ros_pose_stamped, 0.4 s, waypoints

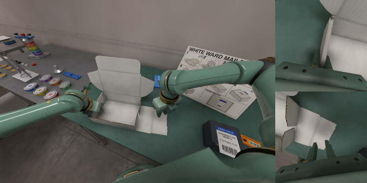R 327 -200 91, -1 0 -100, 13 -99 0, 26. L 493 120 28, 38 -20 -90, -45 -89 0, 9. Base. Head -16 48. Camera 144 -22 504, 64 -18 -74, -27 -96 0
right_pose: {position: {x: 0.3270, y: -0.1998, z: 0.0909}, orientation: {x: -0.998, y: -0.065, z: 0.004, w: 0.002}}
right_gripper: {position: 0.0261}
left_pose: {position: {x: 0.4930, y: 0.1197, z: 0.0278}, orientation: {x: 0.948, y: -0.227, z: 0.215, w: 0.053}}
left_gripper: {position: 0.0088}
base: {forward: 0.0000, left: 0.0000, turn_left: 0.000}
head: {pan: -0.278, tilt: 0.838}

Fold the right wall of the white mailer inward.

right_pose: {position: {x: 0.2992, y: -0.2526, z: 0.0428}, orientation: {x: -0.983, y: 0.181, z: 0.006, w: -0.004}}
left_pose: {position: {x: 0.4923, y: 0.1189, z: 0.0183}, orientation: {x: 0.948, y: -0.226, z: 0.215, w: 0.059}}
left_gripper: {position: 0.0062}
base: {forward: 0.0002, left: 0.0001, turn_left: 0.001}
head: {pan: -0.276, tilt: 0.838}
